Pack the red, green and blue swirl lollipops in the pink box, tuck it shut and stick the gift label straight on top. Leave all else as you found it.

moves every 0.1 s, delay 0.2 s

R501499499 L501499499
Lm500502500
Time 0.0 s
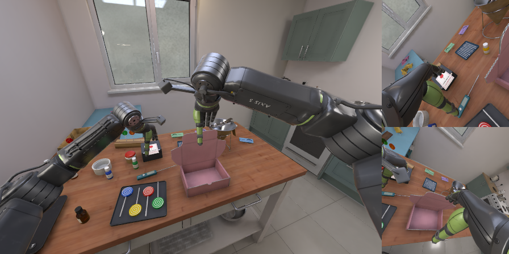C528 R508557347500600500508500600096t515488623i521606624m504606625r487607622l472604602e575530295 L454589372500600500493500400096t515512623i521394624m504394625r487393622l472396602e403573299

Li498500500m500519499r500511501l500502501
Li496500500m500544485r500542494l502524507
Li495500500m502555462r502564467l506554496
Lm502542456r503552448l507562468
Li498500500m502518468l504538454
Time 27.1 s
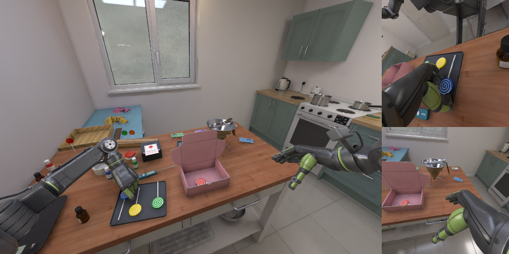C528 R575581326451587508516500599096t515488623i521606624m504606625r487607622l472604602e632566236 L432629339500600500422500563025t516481607i517426607m506456571r490460563l479461557e392584288

L500501499m500500497r500500497l500500498
L499500499m500500497r500500497l500500498
L499498499
L500495499m500500497r500499498l500499498
L500490499
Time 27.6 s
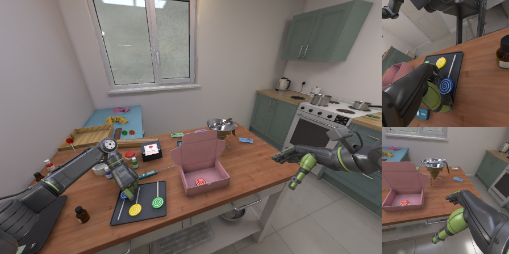C528 R575581326451587508516500599096t515488623i521606624m504606625r487607622l472604602e632566236 L431629339500600500422500563025t516481607i517426607m506456566r490460559l479460554e392584288

L500486499
L500484499m500499498r499499499l500499499
L500489499
hold
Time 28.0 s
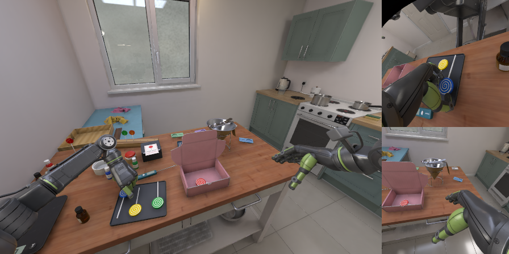C528 R575581326451587508516500599096t515488623i521606624m504606625r487607622l472604602e632566236 L432625339500600501422500563025t516481607i517426607m506456564r491459558l479459552e392583288

Lr500499499
hold
L500497500
L502488500499496500500
L505479500500491500500e495491499
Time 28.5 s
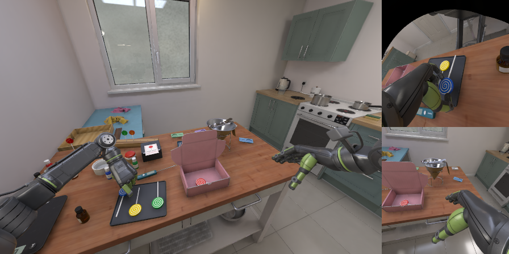C528 R575581326451587508516500599096t515488623i521606624m504606625r487607622l472604602e632566236 L432623339500600500422500563025t516481607i517426607m506455563r490458556l478458551e392582288

L511474500500486500500
L518474500500482500500
L523477497500481500500
L526481493500481499500
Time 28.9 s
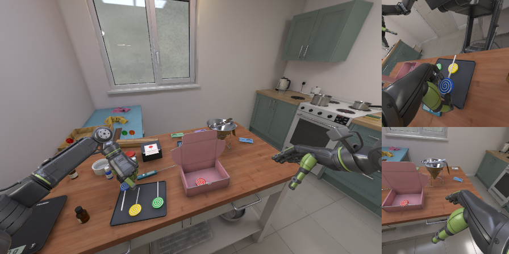C528 R575581326451587508516500599096t515488623i521606624m504606625r487607622l472604602e632566236 L436614339500600500413500550025t516481607i517426607m506455563r490458556l478458551e390579288

L528484487500481499500
L528485482500481500500
L530486475500481500500
L531488470500480500500
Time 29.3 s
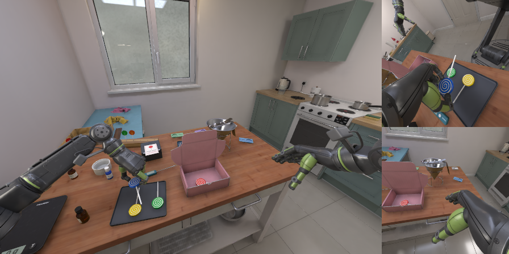C528 R575581326451587508516500599096t515488623i521606624m504606625r487607622l472604602e632566236 L447606335500600500403500523025t516481607i517426607m506455563r490458556l478458551e387578285

L531489467500480500500
L532490466500481499500e492493492
L530492469499481499500
L529493472499481499500
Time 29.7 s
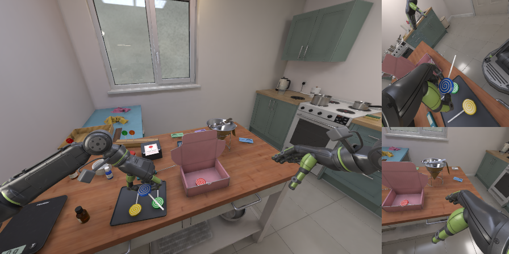C528 R575581326451587508516500599096t515488623i521606624m504606625r487607622l472604602e632566236 L461601322499600501400499493025t516481607i517426607m506455563r490458556l478458551e383577280

L527494478500481499500
L525495485500480500500
L523497492499480500500
L521498499499481499500
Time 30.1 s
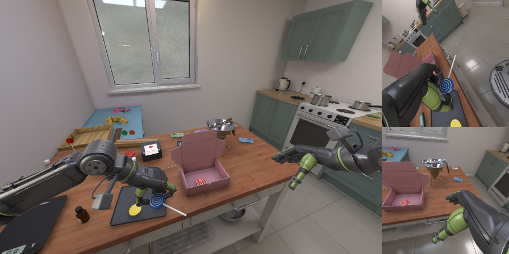C528 R575581326451587508516500599096t515488623i521606624m504606625r487607622l472604602e632566237 L474599312500600501406500465025t516481607i517426607m506455563r490458556l478458551e383575281

L519499505500481499500
L517500511500481500500
L516501517500481500500
L514502522500480500500
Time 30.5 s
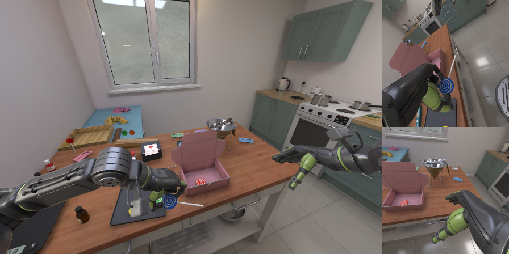C528 R574581326451587508516500599096t515488623i521606624m504606625r487607622l472604602e631566237 L483598312500600500420500439025t516481607i517426607m506455563r490458556l478458551e391576290

L513503525500480500500
L512503528500481500500
L511504530500481500500
L510505532501481500500
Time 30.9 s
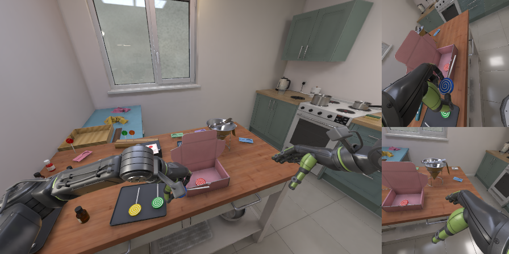C528 R574581326451587508516500599096t515488623i521606624m504606625r487607622l472604602e631566237 L490600323500600500442500419025t516481607i517426607m506455563r490458556l478458551e401577298

L509506534501481500500t502490497i501509498
L508508535501481500500
L507511534500481500500
L506514532500482500500e523501508
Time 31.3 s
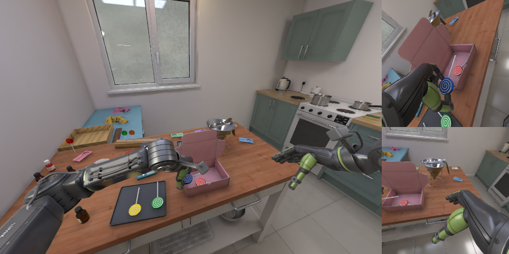C528 R574581326451587508516500599096t515488623i521606624m504606625r487607622l472604602e631566236 L494603338500600500468500405025t517480607i517426608m506455563r490458556l478458551e412578304

L504522525501485500500
L503531517501488500500
L501539508501493500500
L499540501
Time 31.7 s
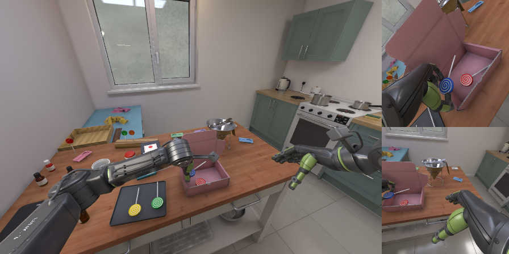C528 R574581326451587508516500599096t515488623i521606624m504606625r487607622l472604602e631566236 L497611351500600500493500400025t518480607i517425608m506455563r490458556l478458551e422580306

L499532498
L498522498
L499518498t499491498i501510496r500499500
hold
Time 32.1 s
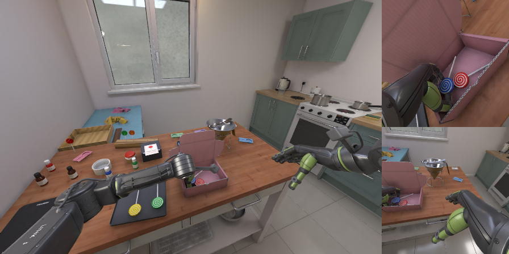C528 R574581326451587508516500599096t515488623i521606624m504606625r487607622l472604602e631566237 L497624353499600502497502400025t518480607i517425608m506455563r490458556l478459551e424588305

hold
hold
L499511497
L499504497e495499499
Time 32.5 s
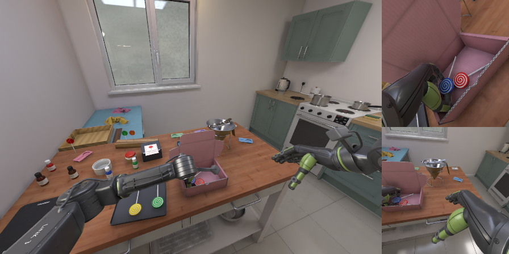C527 R574581326451586508516500599096t515488623i521606624m504606625r487607622l472604602e631566238 L497624354497600503497503400025t517480607i516426608m506455563r490457556l478459551e424588306

L499493497497501496500
L500483498498504497500
L503481499499510498500
L506487498500516498500
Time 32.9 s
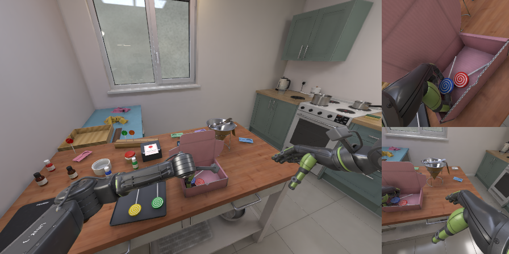C528 R574581326451587508516500599096t515488623i521606624m504606625r487607622l472604602e631566236 L497622352499600500496500400025t517480607i516426608m506455563r490457556l478458551e424586305

L507494498500518499500
L507497499500519499500
L507498500500519499500
L506499499500519499500
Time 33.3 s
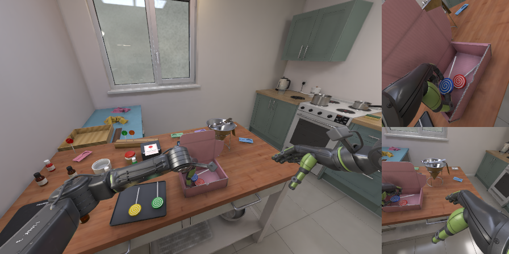C528 R574581326451587508516500599096t515488623i521606624m504606625r487607622l472604602e631566236 L500618352500600500476500403025t517480607i516426608m506455563r490457556l478458551e421584305

L506499499500519499500
L507499499500519500500
L507498499501518500500e500494502
L507500499501518499500
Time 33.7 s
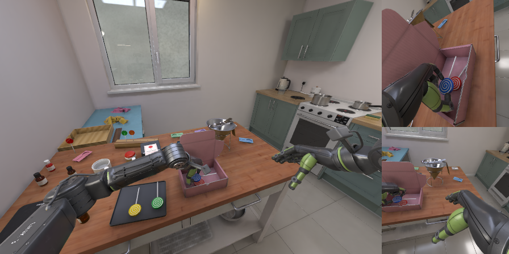C528 R574581326450587508516500599096t515488623i521606624m504606625r487607622l472604602e631566236 L504618352500600500446500416025t517480607i516426608m506455563r490457556l478458551e419583305

L505507499500515499500
L503516499500511500500
L502518499500506500500
L500515499
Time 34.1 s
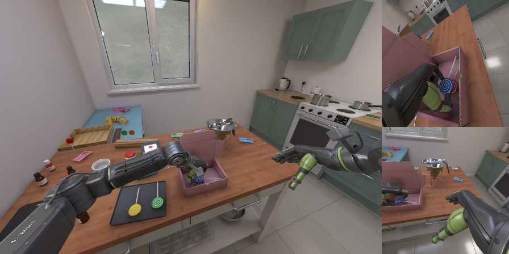C528 R574581326451587508516500599096t515488623i521606624m504606625r487607622l472604602e631566236 L507621352500600500427500432025t517480607i516426608m506455563r490457556l478458551e419582305

L499508499
L499502499
hold
hold
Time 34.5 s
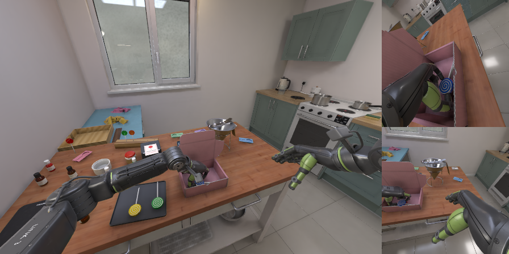C528 R574581326451587508516500599096t515488623i521606624m504606625r487607622l472604602e631566236 L507626352500600500424500434025t517481607i516426607m506455563r490457556l478458551e420585304

Lt500495499i501505499
L499499499t500499500i500500501
L499498499t499502500i500498500
L499496499t499505502i499496500
L499493499t499507504i499493503m500501503r500501502l500501501
L499489500t499505503i499495504m500501506r500502505l500501504
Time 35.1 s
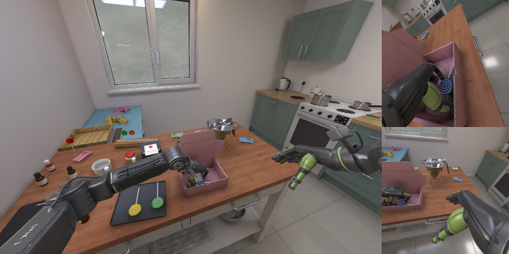C528 R574581326451587508516500599096t515488623i521606624m504606625r487607622l472604602e631566236 L507626352500600500425500434027t516482607i516425608m506455563r490457556l478458551e420585304

L499483500r500501504l500501503
L499477499i500500501m500500506r500503504l501501505
L499474499m500500506r500502504l501501504
L499473499l501501504
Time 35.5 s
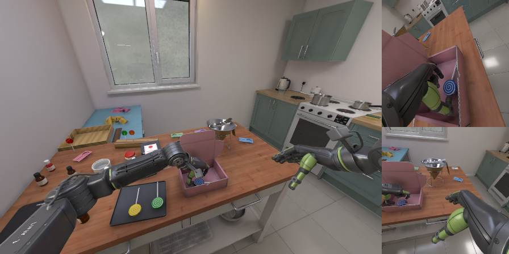C528 R574581326450587508516500599096t515488623i521606624m504606625r487607622l472604602e631566236 L507620352500600500425500434035t515487610i515419611m506456568r490458560l478460554e420583305

L497476495l500500502
L493477491m500500501r500500502l500500502
L484478480l500500501
L475480470500501501500e472490491
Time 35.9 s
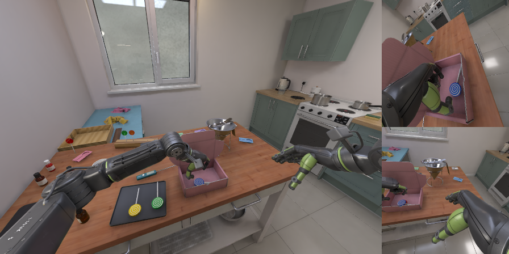C528 R574581326450587508516500599096t515488623i521606624m504606625r487607622l472604602e631566236 L506610350500600500425500434035t515487610i515419611m506456573r490460564l479461559e419579306

L466485469r500499501e465491486
L460489474
L456490488499499500500
L455488502499498500500
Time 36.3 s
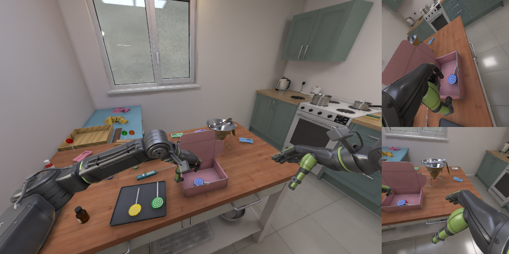C528 R574581326450586508516500599096t515488623i521606624m504606625r487607622l472604602e631566236 L495602339500600501424500435034t515487610i515419611m506456574r490460566l478461560e408575302

L455487506499498500500
L459488504500498500500
L475492501
L491496500
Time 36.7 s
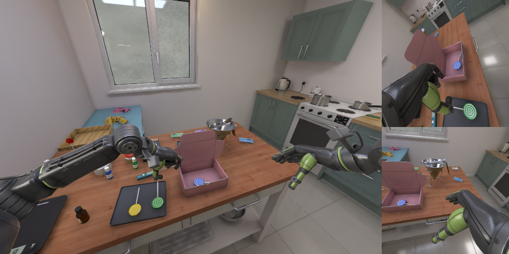C528 R575581326450587508516500599096t515488623i521606624m504606625r487607622l472604602e631566236 L476597339500600500426500433034t515487610i515419611m506456574r490460566l479461560e394572293

L499499500
hold
hold
hold
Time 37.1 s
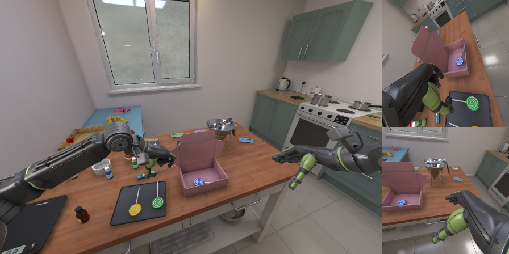C528 R575581326451587508516500599096t515488623i521606624m504606625r487607622l472604602e631566236 L471596340500600500426500432034t515487610i515419611m506456574r490460566l479461560e390571290

B500498502
B499491507
B499480515
B498470523
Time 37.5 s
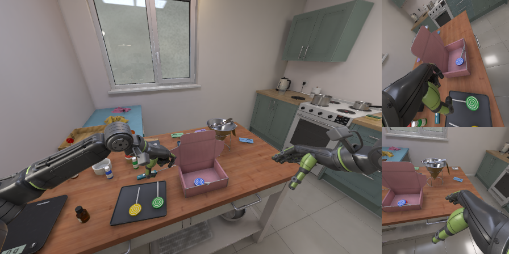C528 R575581326451587508516500599096t515488623i521606624m504606625r487607622l472604602e632566236 L472596340500600500426500432034t515487610i515419611m506456574r490460566l479461560e390571290

B498461531
B498453536
B498447541
B498443545
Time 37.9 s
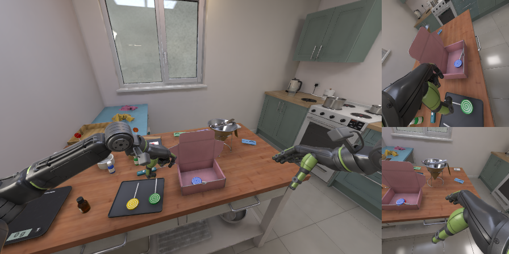C528 R575581326451587508516500599096t515488623i521606624m504606625r487607622l472604602e630566235 L472596340500600500426500432034t515487610i515419611m506456574r490460566l479461560e389571292

B498441547
B498440547
B498440546
B498443544
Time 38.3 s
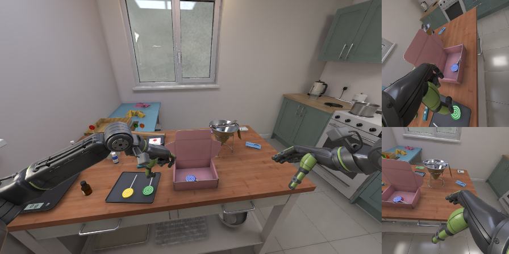C528 R575581326451587508516500599096t515488623i521606624m504606625r487607622l472604602e629566235 L472596340500600500426500432034t515487610i515419611m506456574r490460566l479461560e388571293

B498447541
B498454536
B498461531
B498470524
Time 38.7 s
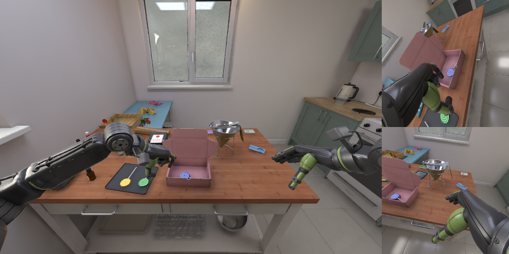C528 R574581326450586508516500599096t515488623i521606624m504606625r487607622l472604602e628566235 L471596340499600500426500432034t515487610i515419611m506456574r490460566l479461560e387571292

B499480516
B500490508
hold
hold
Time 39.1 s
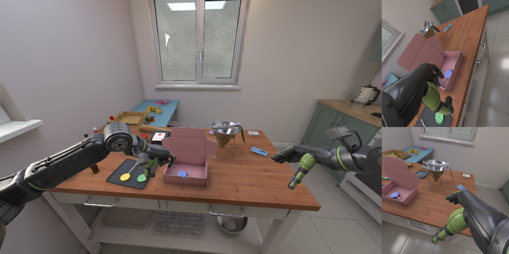C528 R574581326450586508516500599096t515488623i521606624m504606625r487607622l472604602e630567237 L471596340499600500426500432034t515487610i515419611m506456574r490460566l479461560e388571290

hold
hold
hold
hold
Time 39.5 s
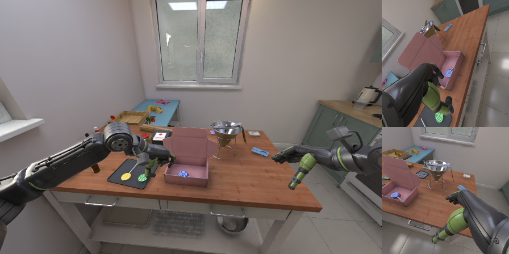C528 R575581326451587508516500599096t515488623i521606624m504606625r487607622l472604602e632566237 L472596340500600500426500432034t515487610i515419611m506456574r490460566l479461560e390571290

hold
hold
L491503504
L483507510
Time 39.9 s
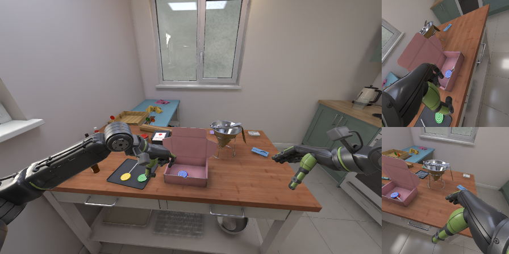C528 R575581326451587508516500599096t515488623i521606624m504606625r487607622l472604602e631566236 L472596340500600500426500432034t515487610i515419611m506456574r490460566l479461560e390571290

L474511516500499500500
L467514520500498500500
L465518522
L466521522500498499500
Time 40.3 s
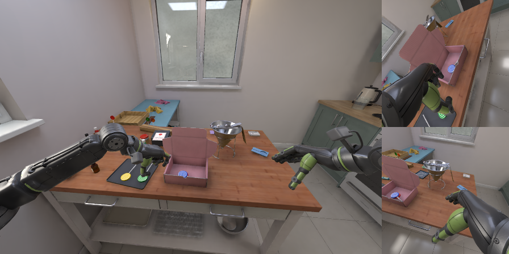C528 R574581326451587508516500599096t515488623i521606624m504606625r487607622l472604602e631566236 L465599344499600500427500432034t515487610i515419611m506456574r490460566l479461560e387572287

L467521522
L467520521
L474524517
L483528511
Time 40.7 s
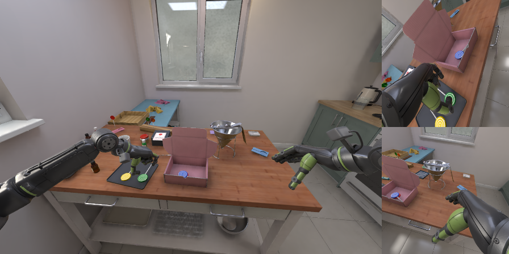C528 R575581326451587508516500599096t515488623i521606624m504606625r487607622l472604602e632566236 L449609356501600500428500430034t515487610i515419611m506456574r490460566l479461560e384575283

L491521505
L496509501
L499502500501499500500
hold
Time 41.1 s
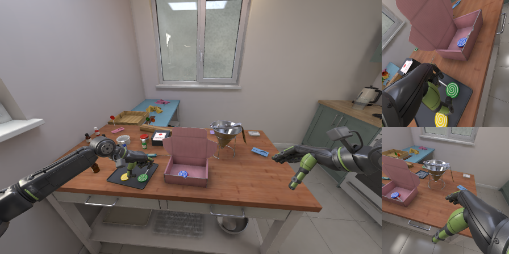C528 R575581326451587508516500599096t515488623i521606624m504606625r487607622l472604602e632566236 L442619360500600499428500430034t515487610i515419611m506456574r490460566l479461560e384578281

R500499499
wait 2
L500504498
L500510497500499500500
L499514498
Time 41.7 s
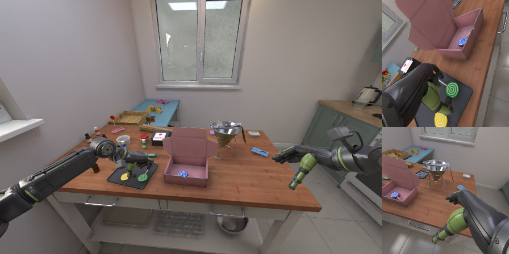C528 R575581326451587508516500599096t515488623i521606624m504606625r487607622l472604602e632566236 L442620360500600500429500430034t515487610i515419611m506456574r490460566l479461560e384579281

L499514499500499500500
L500513499e500502499
L500510498e499500499
L499505499
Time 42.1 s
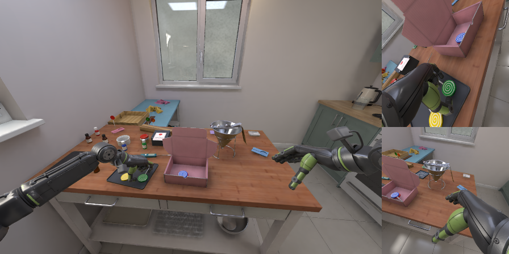C528 R575581326451587508516500599096t515488623i521606624m504606625r487607622l472604602e632566236 L442625360500600500430500429034t515487610i515419611m506456574r490460566l479461560e384581280

hold
L500502499
Lt500500501
hold
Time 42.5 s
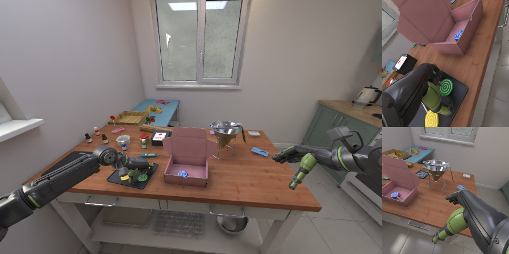C528 R575581326451587508516500599096t515488623i521606624m504606625r487607622l472604602e632566237 L442628360500600500430500428034t515487610i515419611m506456574r490460566l479461560e384581280

hold
Li499499501
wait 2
Lt501495496i501504496
L499503499
Li501504497
Lt501496499i501503499
Lt501498500i501505500
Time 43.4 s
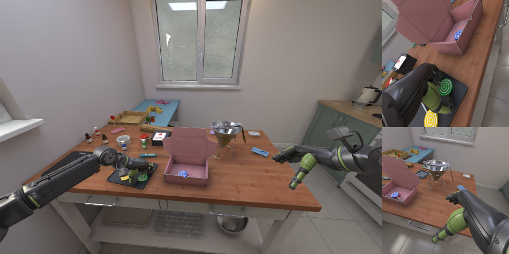C528 R575581326451587508516500599096t515488623i521606624m504606625r487607622l472604602e632566236 L442628360500600500430500429029t516484608i516423608m506456574r490460566l479461560e384581280

Lt500500499i500502500
Lt500497499i500503499r500500499
Lt500492498i501506498m500500497r500500497l501500497
Lt500489498i501509497
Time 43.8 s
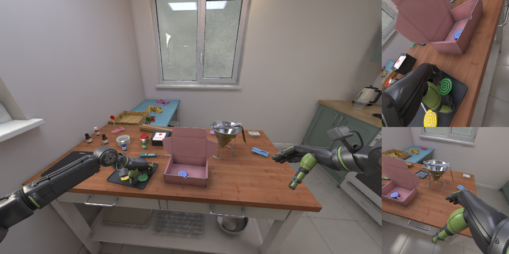C528 R575581326451587508516500599096t515488623i521606624m504606625r487607622l472604602e632566236 L442629360500600500430500429027t516483607i517425608m506456574r490460566l479461560e384581280

Lm500500497r500500497
L500499499t501490498i501510497m500500497r500500497l501500497
L500501499m500500497
Lm500500497r500500497
